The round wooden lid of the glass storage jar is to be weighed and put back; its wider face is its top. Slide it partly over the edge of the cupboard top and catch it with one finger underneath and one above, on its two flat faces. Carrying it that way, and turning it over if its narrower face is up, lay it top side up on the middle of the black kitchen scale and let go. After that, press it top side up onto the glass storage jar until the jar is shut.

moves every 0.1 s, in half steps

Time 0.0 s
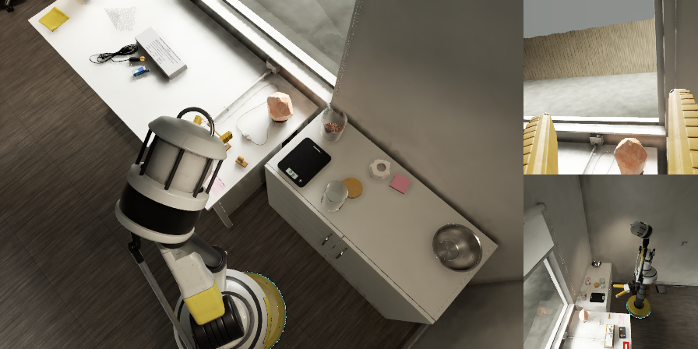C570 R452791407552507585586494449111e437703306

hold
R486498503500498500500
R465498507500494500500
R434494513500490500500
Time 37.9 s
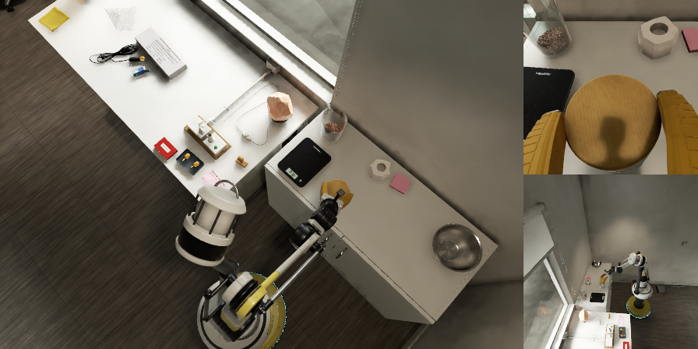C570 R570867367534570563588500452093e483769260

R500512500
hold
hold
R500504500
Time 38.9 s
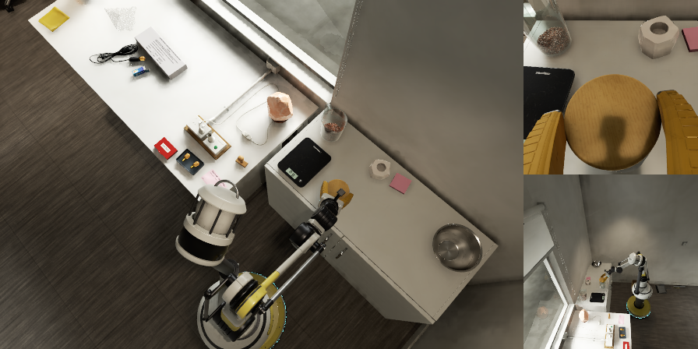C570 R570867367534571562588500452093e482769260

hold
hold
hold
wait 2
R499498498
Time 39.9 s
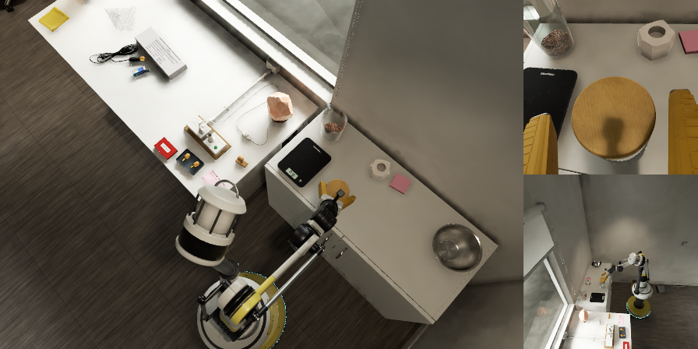C570 R569862364533571562588500452111e477767254

R469448444
R470454441
R475466450
R482478467
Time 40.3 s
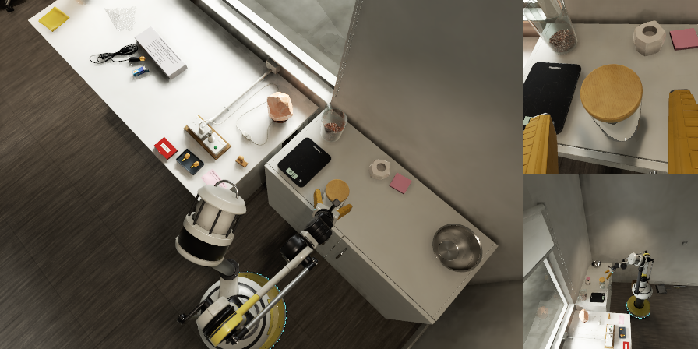C570 R562850351534571562588500452111e465765242

R491490484
hold
hold
hold
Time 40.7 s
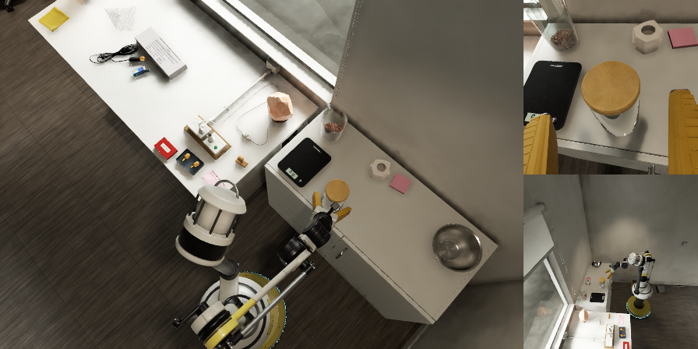C570 R561849349534571562588500452111e463765240

hold
hold
hold
hold
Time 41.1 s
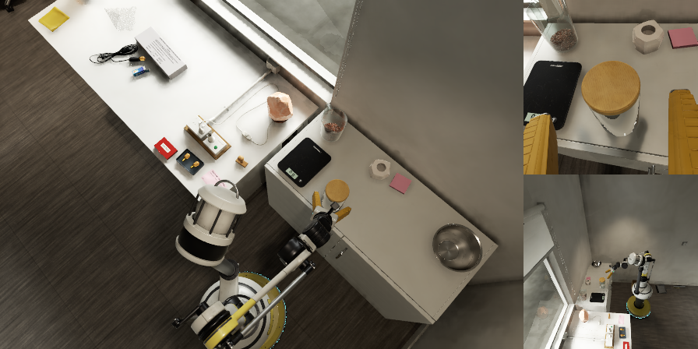C570 R561849349534571562588500452111e463765240

hold
hold
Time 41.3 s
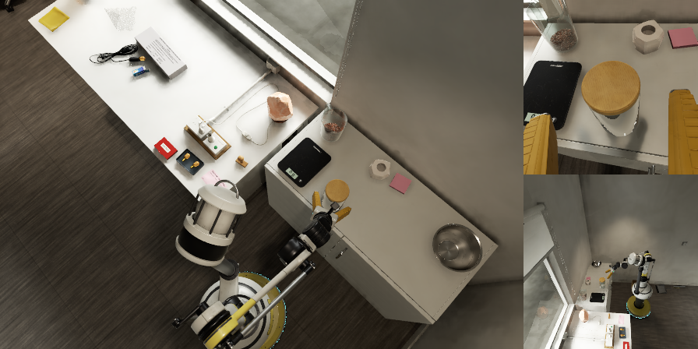C570 R561849349534571562588500452111e463765240

hold
hold
hold
hold
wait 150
done
